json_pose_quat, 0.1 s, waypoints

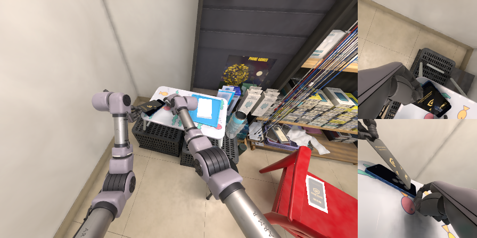R 784 22 555, 26 17 -95, 79 53 31, 0, tips 32 78 94, 26 110 121, 5 40 64, -11 38 59, -27 36 54. L 696 199 636, 67 -59 -45, 26 -38 89, 0, tips 15 -43 124, 21 -53 125, 5 -52 125, -12 -43 56, -28 -40 51. Base. Head -3 53. Camera 234 -4 1150, 60 -3 -80, -5 -100 0
{"right": {"position": [0.784, 0.022, 0.555], "rotation": [0.073, 0.467, 0.870, 0.139], "gripper": 0.000, "thumb": [0.032, 0.078, 0.094], "index": [0.026, 0.110, 0.121], "middle": [0.005, 0.040, 0.064], "ring": [-0.011, 0.038, 0.059], "little": [-0.027, 0.036, 0.054]}, "left": {"position": [0.696, 0.199, 0.636], "rotation": [0.465, 0.795, 0.306, 0.240], "gripper": 0.000, "thumb": [0.015, -0.043, 0.124], "index": [0.021, -0.053, 0.125], "middle": [0.005, -0.052, 0.125], "ring": [-0.012, -0.043, 0.056], "little": [-0.028, -0.040, 0.051]}, "base": [0.000, 0.000, 0.000], "head": [-0.052, 0.929]}

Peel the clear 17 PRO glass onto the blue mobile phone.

{"right": {"position": [0.782, 0.022, 0.561], "rotation": [0.071, 0.463, 0.872, 0.139], "middle": [0.005, 0.039, 0.065], "ring": [-0.011, 0.038, 0.058], "little": [-0.027, 0.036, 0.055]}, "left": {"position": [0.693, 0.200, 0.638], "rotation": [0.486, 0.781, 0.301, 0.251], "thumb": [0.020, -0.075, 0.108], "index": [0.019, -0.033, 0.116], "middle": [0.005, -0.040, 0.118], "little": [-0.027, -0.040, 0.051]}, "base": [0.000, 0.000, -0.001], "head": [-0.067, 0.933]}
